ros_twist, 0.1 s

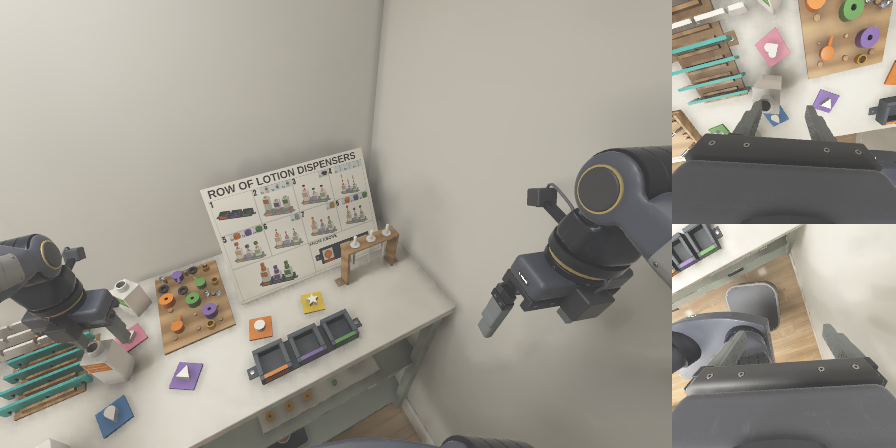R 218 -308 312, 0 0 -100, 0 -100 0, 110. L 394 367 140, 0 0 -100, -1 -100 0, 62. Base. Camera 52 -14 697, 71 -13 -69, -17 -98 0

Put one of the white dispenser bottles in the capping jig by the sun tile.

right_twist: {linear: {x: 0.000, y: 0.000, z: 0.000}, angular: {x: 0.00, y: 0.00, z: 0.00}}
right_gripper: {position: 0.110}
left_twist: {linear: {x: -0.005, y: 0.031, z: 0.028}, angular: {x: 0.00, y: 0.00, z: 0.00}}
left_gripper: {position: 0.062}
cmd_vel: {linear: {x: 0.000, y: 0.000}, angular: {z: 0.00}}
